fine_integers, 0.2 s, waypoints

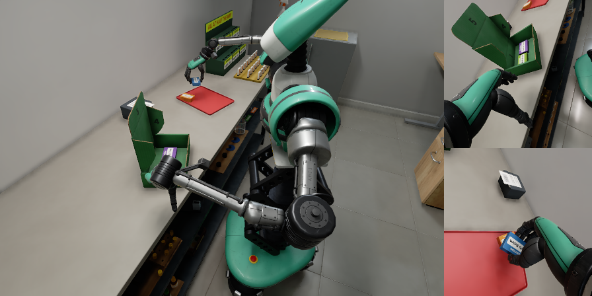R 439 -511 975, 1 -4 -100, 96 28 0, 42, tips 16 15 124, 21 72 125, 4 72 125, -13 71 122, -28 90 109. L 427 315 979, 0 -1 -100, -45 89 -1, 96, tips 15 12 123, 21 -106 124, 4 -106 126, -13 -107 122, -28 -104 102. Base. Camera 261 836 1594, 1 -77 -63, -100 -3 3
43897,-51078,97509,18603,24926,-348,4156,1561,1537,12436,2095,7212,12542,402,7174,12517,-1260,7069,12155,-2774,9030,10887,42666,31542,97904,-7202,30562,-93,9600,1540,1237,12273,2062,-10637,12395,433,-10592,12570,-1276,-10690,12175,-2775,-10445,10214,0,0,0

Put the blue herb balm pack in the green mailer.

43597,-43431,97858,18138,25408,-241,2693,1495,2283,12345,2088,6943,12443,410,6929,12449,-1229,6904,12181,-2765,9043,10896,42701,31535,97929,-7202,30559,-96,9600,1534,1224,12277,2125,-10723,12339,435,-10565,12547,-1274,-10689,12177,-2787,-10388,10273,3,-1,-2
